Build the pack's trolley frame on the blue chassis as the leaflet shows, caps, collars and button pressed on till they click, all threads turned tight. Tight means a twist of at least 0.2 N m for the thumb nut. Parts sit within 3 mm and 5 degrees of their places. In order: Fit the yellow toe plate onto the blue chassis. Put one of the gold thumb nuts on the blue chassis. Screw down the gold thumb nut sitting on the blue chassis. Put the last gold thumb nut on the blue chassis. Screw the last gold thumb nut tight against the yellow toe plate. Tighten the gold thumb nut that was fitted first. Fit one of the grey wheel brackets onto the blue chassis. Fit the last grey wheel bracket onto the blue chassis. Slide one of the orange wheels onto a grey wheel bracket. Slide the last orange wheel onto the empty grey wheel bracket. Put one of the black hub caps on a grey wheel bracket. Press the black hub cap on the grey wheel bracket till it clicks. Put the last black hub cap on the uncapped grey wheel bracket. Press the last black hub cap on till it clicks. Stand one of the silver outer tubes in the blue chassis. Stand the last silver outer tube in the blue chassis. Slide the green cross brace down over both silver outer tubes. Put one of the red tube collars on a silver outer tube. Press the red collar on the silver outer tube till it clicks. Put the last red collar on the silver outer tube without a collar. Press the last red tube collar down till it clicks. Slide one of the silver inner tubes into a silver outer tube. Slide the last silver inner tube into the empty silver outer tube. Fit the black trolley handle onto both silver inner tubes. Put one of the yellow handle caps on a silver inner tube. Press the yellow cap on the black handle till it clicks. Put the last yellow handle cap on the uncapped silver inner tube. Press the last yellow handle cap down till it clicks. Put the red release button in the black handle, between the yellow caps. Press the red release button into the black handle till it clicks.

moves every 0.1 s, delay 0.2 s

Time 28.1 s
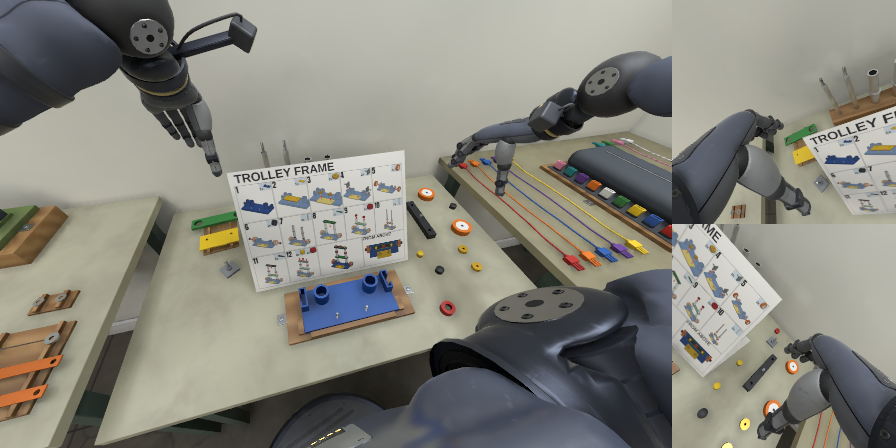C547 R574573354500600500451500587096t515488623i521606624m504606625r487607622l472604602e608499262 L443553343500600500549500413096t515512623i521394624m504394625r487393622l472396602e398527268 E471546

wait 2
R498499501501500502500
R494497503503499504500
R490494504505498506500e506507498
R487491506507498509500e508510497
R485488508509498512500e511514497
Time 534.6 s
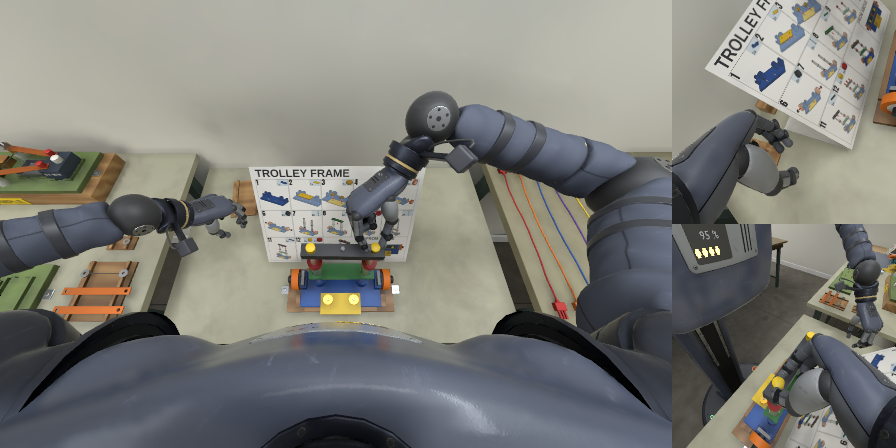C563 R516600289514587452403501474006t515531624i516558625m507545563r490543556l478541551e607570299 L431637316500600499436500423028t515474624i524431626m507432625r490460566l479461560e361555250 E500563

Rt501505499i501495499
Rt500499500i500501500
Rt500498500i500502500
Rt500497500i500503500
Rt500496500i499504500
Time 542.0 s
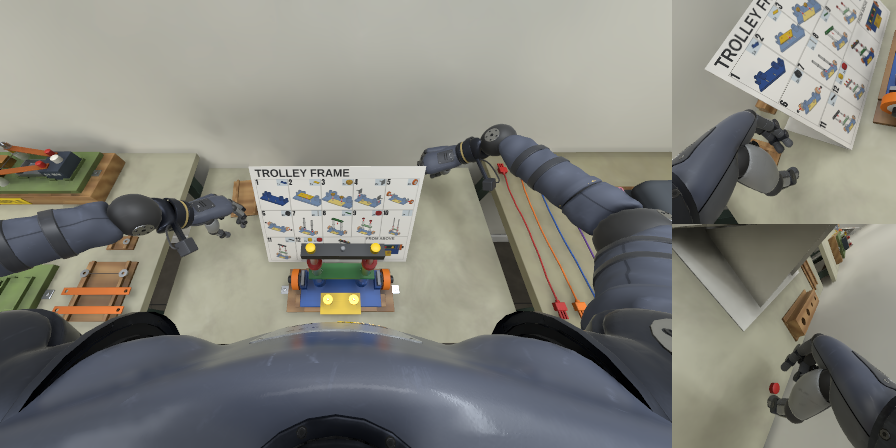C563 R569651370500593536400503493024t515520624i515574626m506543574r490540566l478539559e613583285 L431637316500600500436500423028t515474624i524431626m507432625r490460566l479461560e361555250 E500563

R487513519507504502500
R493505510504502501500
hold
hold
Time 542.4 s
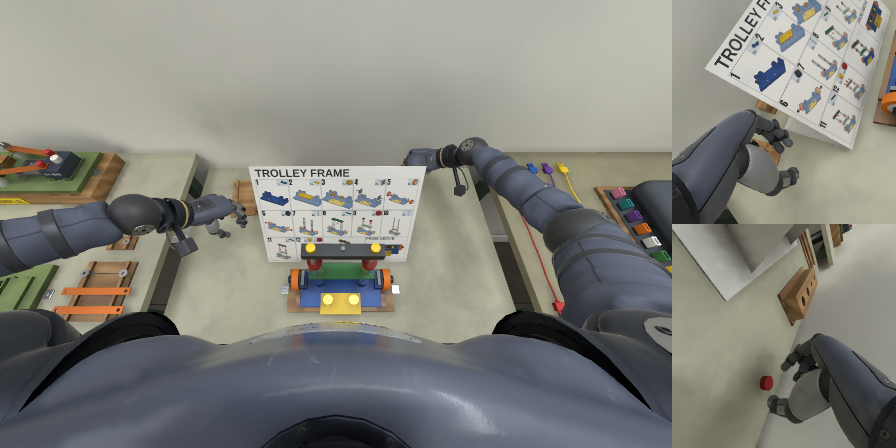C563 R563660382500588548400501499024t515520624i515574626m506543574r490540566l478539559e603592290 L431637316500600500436500423028t515474624i524431626m507432625r490460566l479461560e361555250 E500563

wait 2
R499500500
R499500500
hold
R499500500
hold
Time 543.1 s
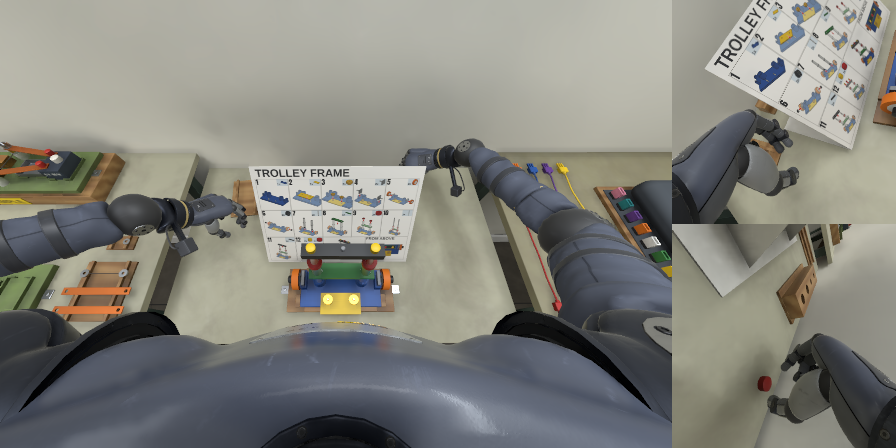C563 R562661383500587550400500500024t515520624i515574626m506543574r490540566l478539559e602592290 L431637316500600499436500423028t515474624i524431626m507432625r490460566l479461560e361555250 E500563

hold
hold
R500508503
R500516507
R499519507
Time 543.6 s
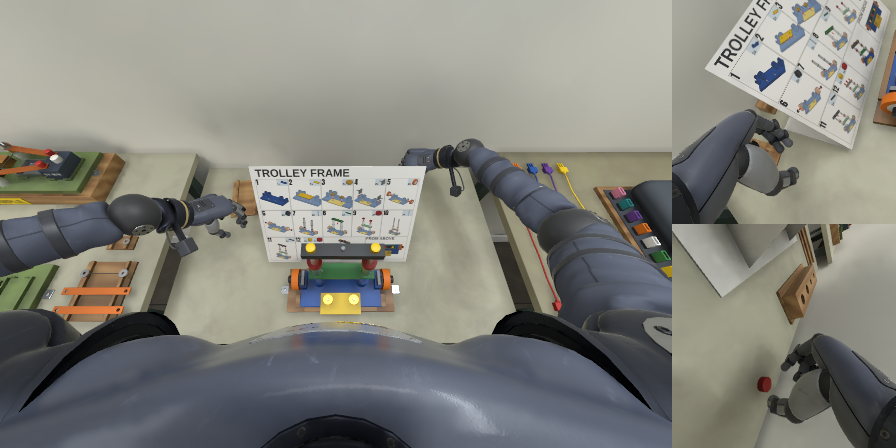C563 R561661383500587550400500500024t515520624i515574626m506543574r490540566l478539559e602592290 L431637316500600499436500423028t515474624i524431626m507432625r490460566l479461560e361555250 E500563

R499517507
R500510504
hold
hold
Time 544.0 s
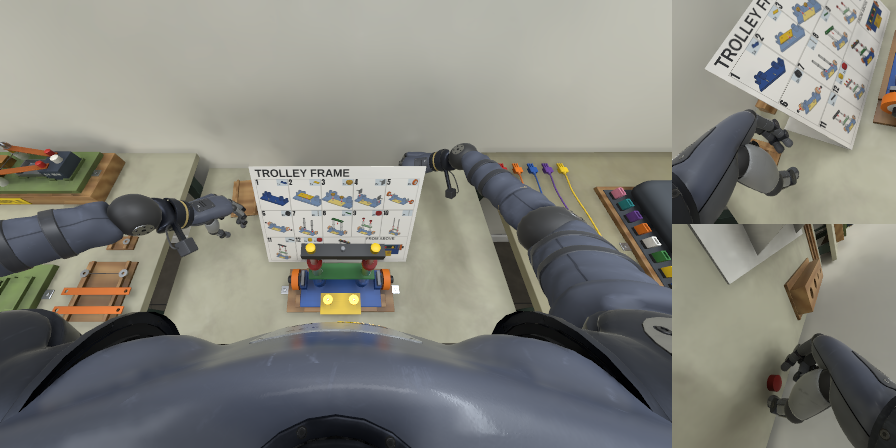C563 R561668386500587550400500500024t515520624i515574626m506543574r490540566l478539559e594595293 L431637316500600499436500423028t515474624i524431626m507432625r490460566l479461560e361555250 E500563

Rt500505500i500495500
Rt500506500
Ri500494500
Rt500505500i500494500
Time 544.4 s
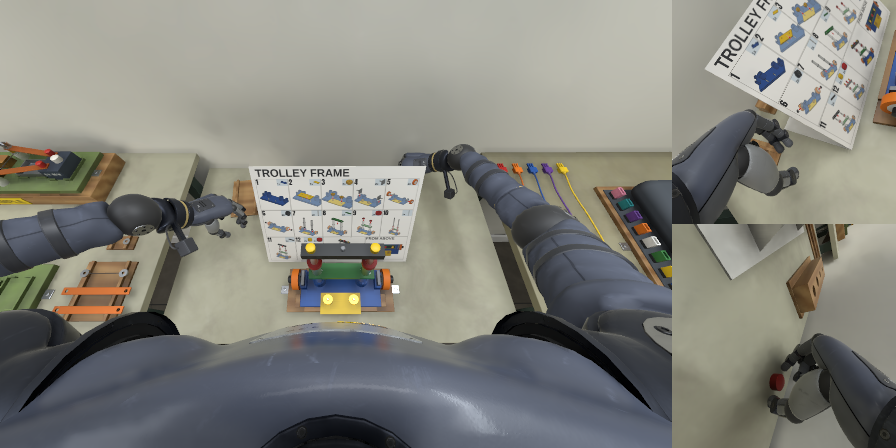C563 R561669387500587550400500500023t515520624i515573626m506543574r490540566l478539559e593596294 L431637316500600500436500423028t515474624i524431626m507432625r490460566l479461560e361555250 E500563

Rt500504500i500494500
Rt500504500i500494500
Rt500504500i500493500
Rt500502500i500497500
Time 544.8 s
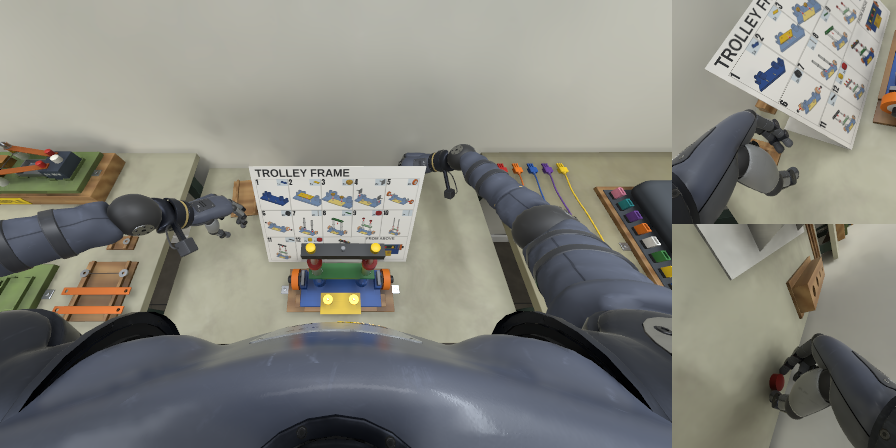C563 R561669387500587550400500500013t515527624i515567626m506543574r490540566l478539559e593596294 L431637316500600500436500423028t515474624i524431626m507432625r490460566l479461560e361555250 E500563

Rt500506499i501492498m500500499l501500500
Rt501512496i502487495m500500497r500500497l501500498
R500500500t502515495i503485494
R500494500t501510497i501492497m500500497r500500497l501500497
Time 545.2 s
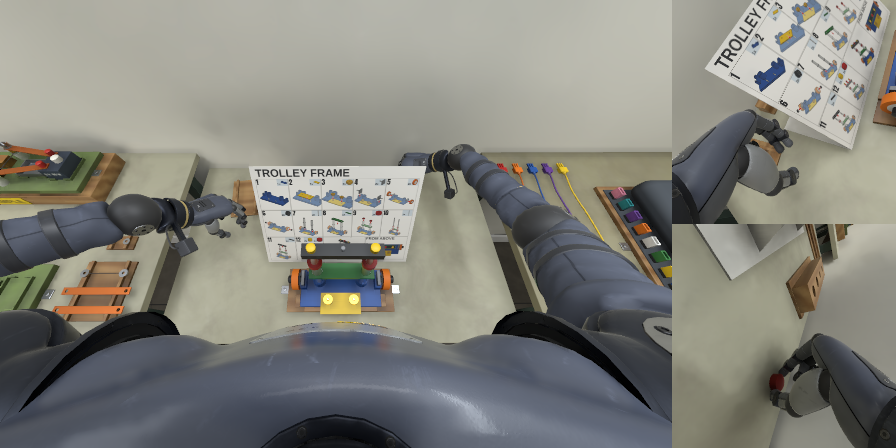C563 R561669387500587550400500500010t515528625i515564626m506543574r490540566l478539559e593596294 L431637316500600500436500423028t515474624i524431626m507432625r490460566l479461560e361555250 E500563

R500487500t501508498i501494498m500500497r500500497
R500485500m500500497r500500497l501500498e511491498
R500487500m500500497r500500497l500500498
R500492500m500500497r500500497l500500498
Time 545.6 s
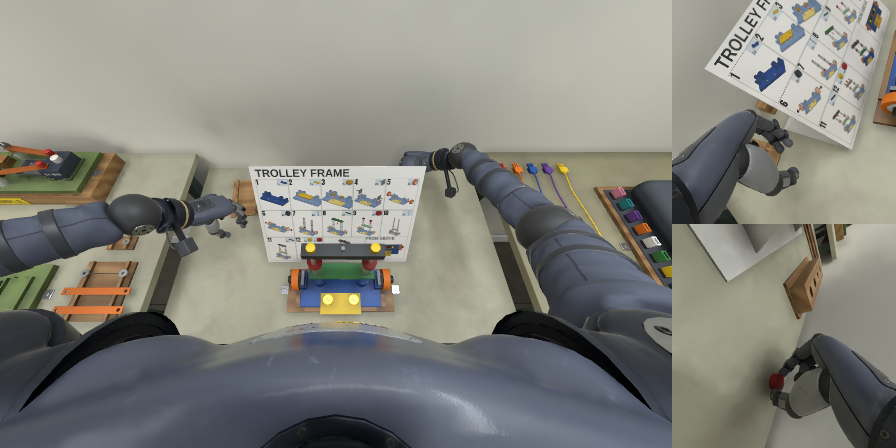C563 R561667386500587550400500500009t515529624i515563625m506543570r490540562l479539556e595595293 L431637316500600499436500423028t515474624i524431626m507432625r490460566l479461560e361555250 E500563

hold
R500500500m500500497r500501498l500501498
hold
hold
